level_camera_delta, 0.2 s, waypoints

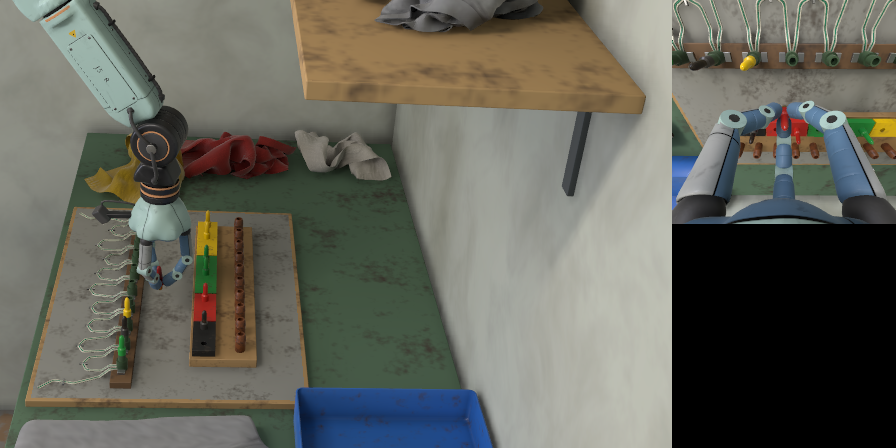R -202 963 1462, 1 100 0, 42 0 91, 6, tips 0 -11 146, 10 6 147, -9 5 146. Base. Camera 1861, 4 50 87, 100 -8 0

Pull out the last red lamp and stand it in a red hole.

R546510494500500500494t500516491i480486485m518490487
